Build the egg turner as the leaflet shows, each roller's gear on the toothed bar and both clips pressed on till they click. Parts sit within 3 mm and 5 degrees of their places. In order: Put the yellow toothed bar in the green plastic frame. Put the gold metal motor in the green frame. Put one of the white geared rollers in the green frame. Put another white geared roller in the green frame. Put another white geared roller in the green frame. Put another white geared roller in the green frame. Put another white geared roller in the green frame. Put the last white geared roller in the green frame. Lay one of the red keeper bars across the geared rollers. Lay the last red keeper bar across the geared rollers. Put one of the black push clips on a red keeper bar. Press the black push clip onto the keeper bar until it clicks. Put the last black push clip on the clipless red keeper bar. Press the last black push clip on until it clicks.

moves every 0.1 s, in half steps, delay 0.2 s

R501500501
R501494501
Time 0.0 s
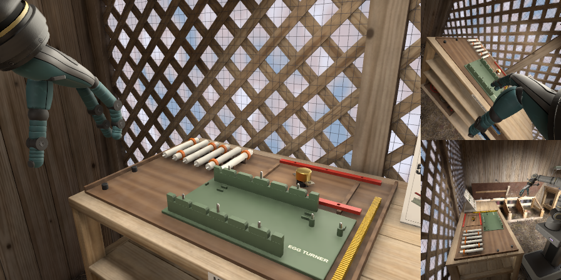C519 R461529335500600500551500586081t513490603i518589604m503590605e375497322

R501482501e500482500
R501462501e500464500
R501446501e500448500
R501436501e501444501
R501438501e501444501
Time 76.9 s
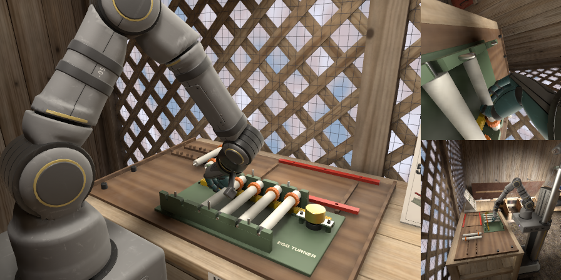C519 R506596425530587539421500561017t512524604i518554605m503554605e470491376

R501480499t500498500i500503500m500503500
R502458504t500498500i500503500m500503500
R498438528t500498500i500503500m500503500
R496432562m500503500
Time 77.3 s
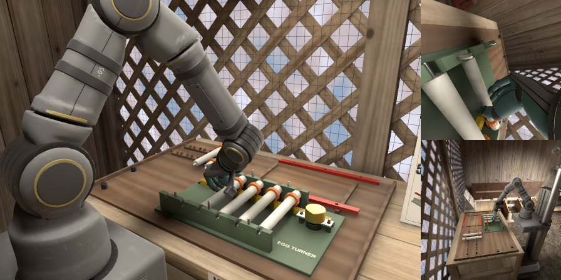C519 R506594425530587539421500561022t512522604i518556605m503556605e469491375

R491448602499500501500t500497500i500503500m500503500
R490472632
R488492649
R485500657
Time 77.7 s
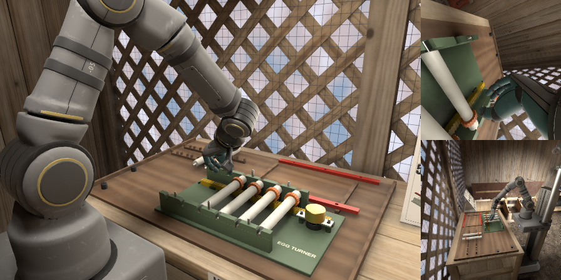C519 R505584436530587538421501561028t512519604i518560605m503560605e464488374

R485502657501500501500
R485502657
R485502657500500503500
R485502657
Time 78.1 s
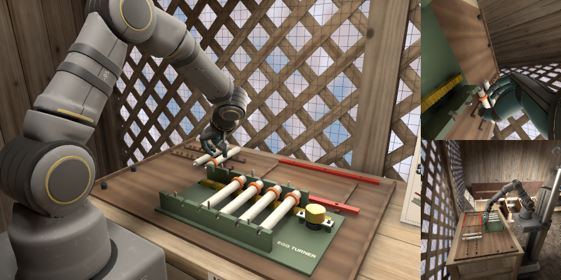C519 R502584462529588538421500561030t512518604i518561605m503561605e466494385

R486506656
R487514646
R490532609
R493548571
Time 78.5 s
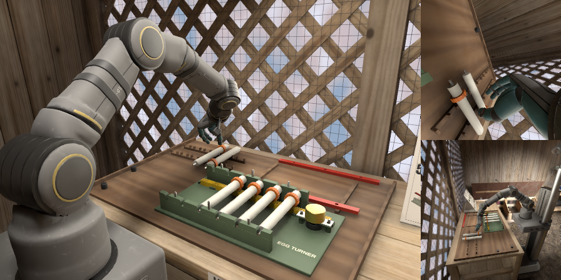C519 R500584488528589537421500561030t512518604i518561605m503561605e467506399

R498550534
R500538514
R501522501500498500500
hold
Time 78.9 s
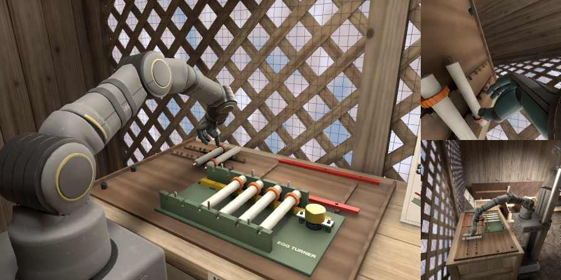C519 R498592501528588537421500561030t512518604i518561605m503561605e468521407

hold
hold
hold
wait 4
R501512499
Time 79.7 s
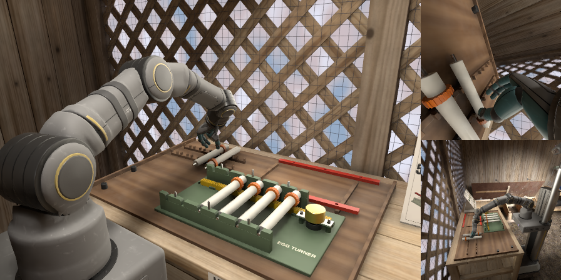C519 R499594501528588537420500561030t512518604i518561605m503561605e468523408

R500526497500502500500
R500536497
R501534499t500503500i500497500m500497500
R501524499t500505500i500495500m500495500
R501516499i500495500
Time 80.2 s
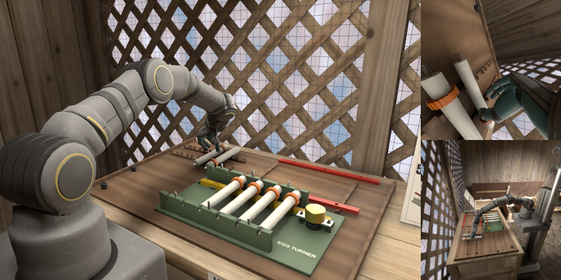C519 R498597501528588537421500561030t512518604i518561605m503561605e468525408

Rt500504500i500495500m500495500
Rt500503500i500495500m500495500
Rt500499500m500495500
Rt501501500i499498500m501500500
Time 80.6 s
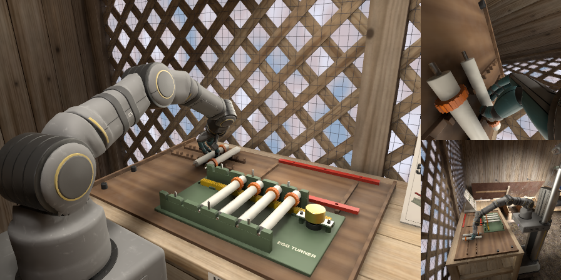C519 R498601501528588537421500561020t512523604i518555605m503556605e469527409

Rt501506498i499496498m500499499
Rt501512497i499494497m500498498
Rt501512497i500492498m500497499
Ri500492498m500496499
R501488499
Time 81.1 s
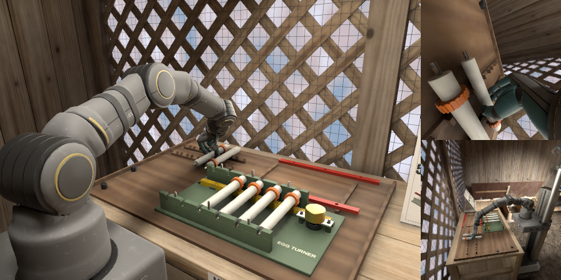C519 R498601501528588537421500561017t512524604i517554605m503554605e469527409

R501472499
R501446490e498460484
R499424472
R499418438
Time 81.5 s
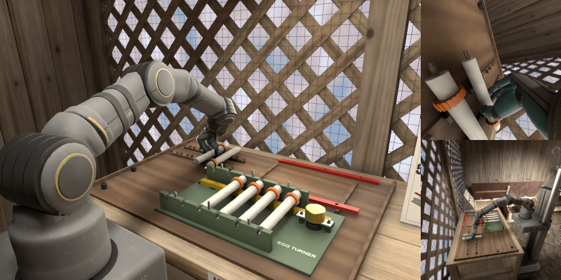C519 R499598500529588537421500561017t512524604i518553605m503553605e469526409

R497436400
R494460370500500500500
R493474354
R493480349
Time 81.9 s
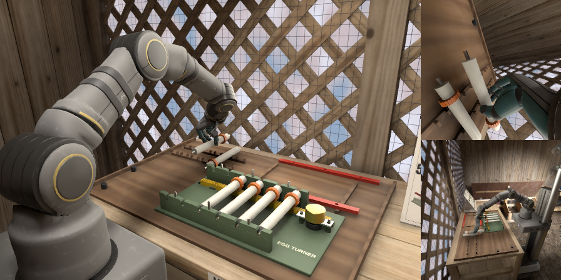C519 R498587490529588537421500561017t512524604i518553605m503553605e467512402

R493480346
R493482346
R493482349
R493486352
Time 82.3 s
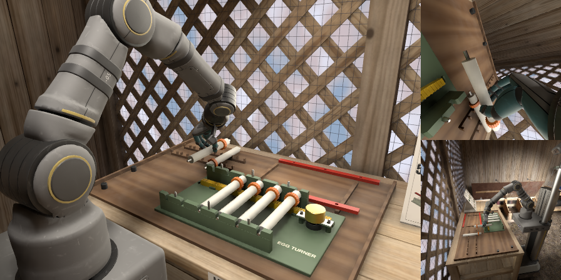C519 R497583465529588538421500561017t512524604i518553605m503553605e465495388

R494494359
R495510381
R497534419
R501546456
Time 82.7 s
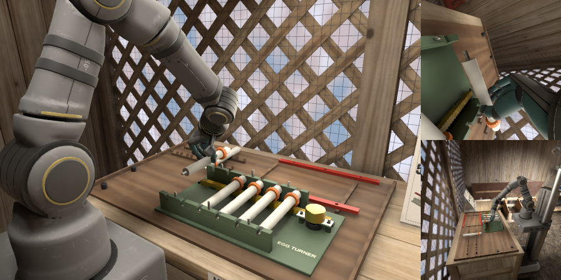C519 R496581440529588538421500561017t512524604i518553605m503553605e460486374

R502542483
R503528494500500500500
hold
hold
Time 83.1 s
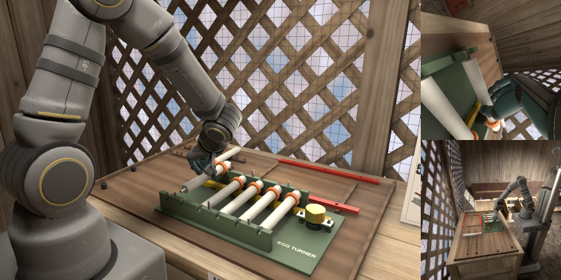C519 R496588432529588537421500561017t512524604i518553605m503553605e461486372

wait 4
R501500501
hold
hold
hold
R500514500501500499500
R500526500503500497500
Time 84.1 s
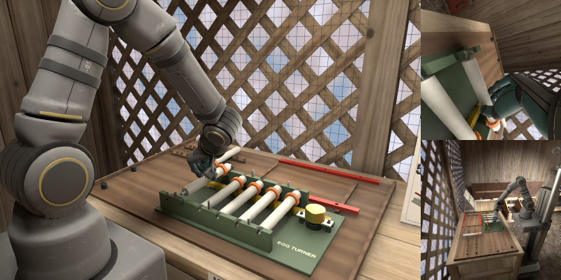C519 R496589432529588538421500561017t512524604i518553605m503553605e462487373

R500534500
R500532500
R500524500
R500516500
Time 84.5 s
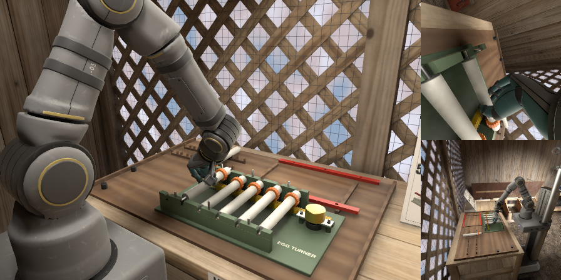C519 R495593432530587539421500561017t512524604i518553605m503553605e464488375

hold
hold
hold
R500502500t500506499i500496499m500498499
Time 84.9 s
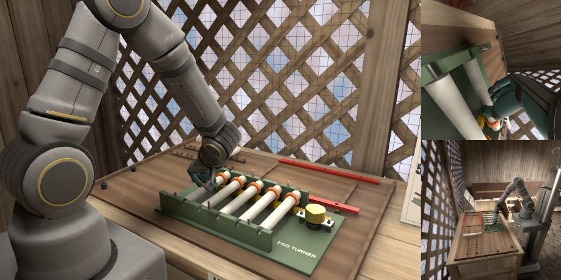C519 R495595432530587539421500561017t512524604i518553605m503553605e466489376

R500504500t501500500i500500501m500499500
R500502500t500499500i500501500m500501500
R501496501t500499500i500502500m500502500
R503480500t500498500i500503499m500503500
R502460504t500498500i500503500m500503500
R506440525t500497500i500503500m500503500
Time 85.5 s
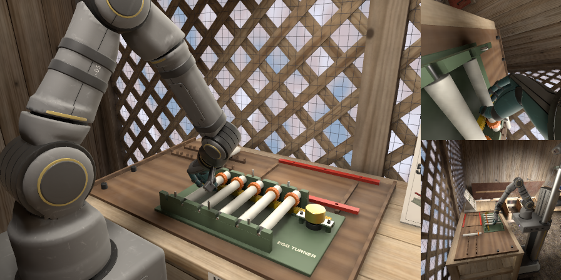C519 R495596432530587539421500561020t512521604i518554606m503554605e466489376

R511432555497498503500t501499500i500503500m500503500
R519448596494498503500t501498500i500504500m500504500
R525472627493500504500
R527494645492500506500
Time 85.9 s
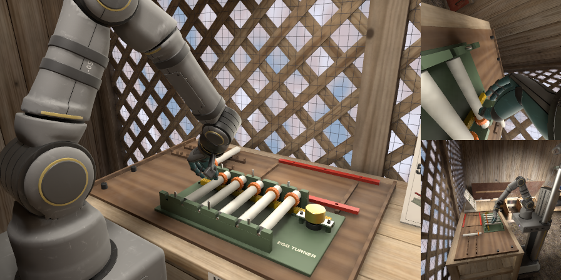C519 R496587436530587538421500561026t512519604i518558605m503558605e462487374

R529500652493500507500
R529502652493500507500
R529502652493500507500
R527506648494500506500
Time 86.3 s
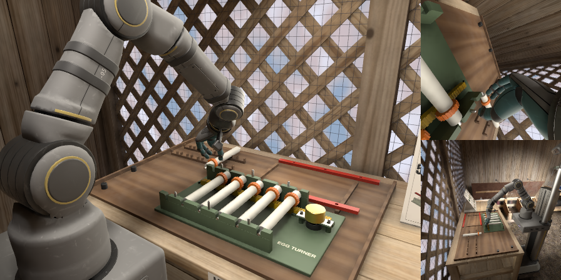C519 R500584458526590534420500561030t513518604i518561605m503561605e465494385

R525514638494500506500
R519532604
R511548566499500501500
R506548531
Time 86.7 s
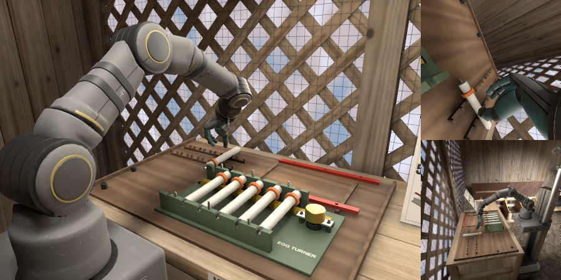C519 R505585483523593530420500561030t513518604i518561605m503561605e470511400

R506536511
R504520501
hold
hold
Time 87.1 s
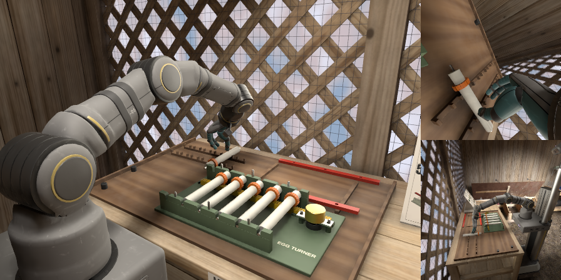C519 R506592492522593529420500560030t513518604i518561605m503561605e473524406

hold
hold
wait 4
R500514497499502501500
R500528497
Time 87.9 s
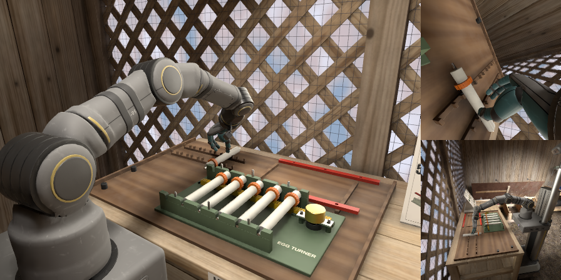C519 R506593492522593529420500561030t513518604i518561605m503561605e473524406

R500536497
R501534499t500503500i500497500m500497500
R501526499t500505500i500495500m500495500
R500518500t500505500i500495500
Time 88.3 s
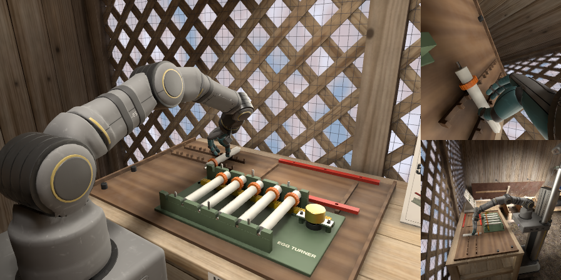C519 R506598491522593528421500561030t513518604i518561605m503561605e473526406

Rt500504500i500494500m500495500
Rt500504500i500494500m500495500
Rt500499500i500496500m500495500
R501500499t500502499m501500499
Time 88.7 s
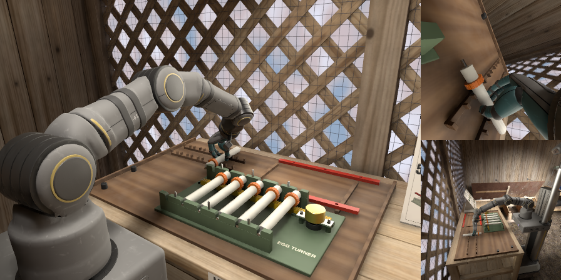C519 R506601492522593528421500561020t513523604i518555606m503555605e474528407

Rt501508498i499496498m501499499
Rt501513497i499493498m500498499
Rt501513497i499492497m500497499
Rm500496499
R500488500i500491497
